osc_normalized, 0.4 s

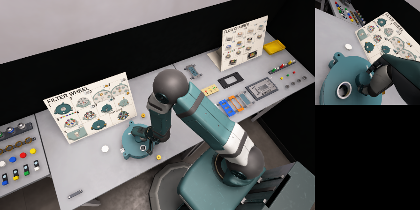R 437 128 945, 0 -2 -100, 95 31 0, 22, tips 15 21 124, 15 72 125, 7 45 63. Base. Camera 178 338 1943, 31 -37 -88, -66 -75 9

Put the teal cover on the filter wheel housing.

[-0.001, 0.003, -0.051, -0.028, 0.002, 0.044, 0.85, 0.000, 0.000, 0.000, 0.000, 0.000, 0.000, 0.000, 0.000, 0.000, 0.000, 0.000, 0.000]
